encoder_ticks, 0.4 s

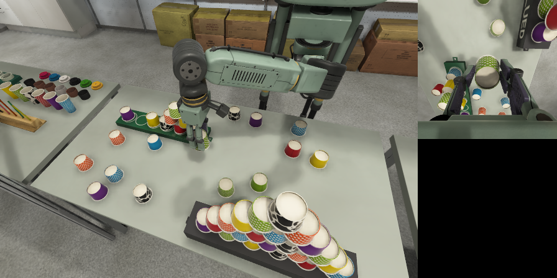R joints -8 114 81 66 -109 -107 28, 740 -276 1051, 0 0 -100, 100 -1 0, 51. Torso joints 607. Base. Camera 1078 -100 1517, -57 -25 -78, -33 94 -7
1958,3347,2970,2796,807,826,2364,51,607,0,0,2048

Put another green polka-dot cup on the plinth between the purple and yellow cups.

1958,3347,2969,2797,807,826,2364,51,607,-7,-14,2048
